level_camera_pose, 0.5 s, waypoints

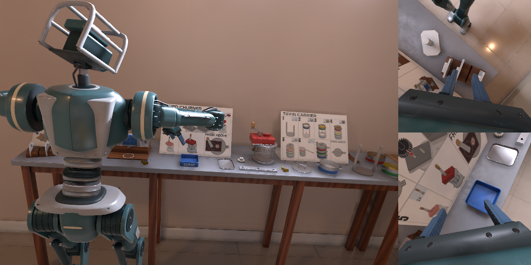R -73 565 1373, 41 85 33, 64 -1 -77, 88. L -782 556 1330, 13 97 -22, -88 0 -48, 34. Base. Camera 690, 3 35 94, 100 -8 0
R482641593541585533564499423088 L305639583513597478412500452034 B500500500

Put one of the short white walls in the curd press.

L288647584507597477406499467034
